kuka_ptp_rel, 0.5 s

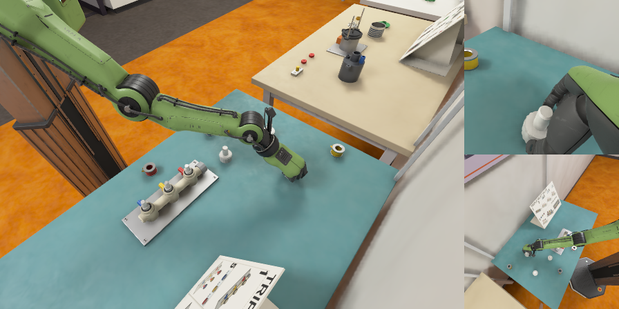R joints 41 13 39 -41 44, 705 -318 22, 21 23 -95, 73 -68 0, 22, tips 15 21 124, 16 72 125, 7 44 70, -10 41 62. Torso joints 814. Base. Camera 520 -742 641, 1 63 -77, 100 -6 -4

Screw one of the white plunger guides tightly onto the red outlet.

PTP_REL {A1 -14.78, A2 2.69, A3 32.98, A4 -19.46, A5 6.83}
GRIP(7.1)
SET_thumb({thumb_x 0.2, thumb_y -0.5, thumb_z 0.9})
SET_middle({middle_x 0.0, middle_y 0.1, middle_z -2.8})
SET_ring({ring_x 0.0, ring_y 1.0, ring_z -3.3})
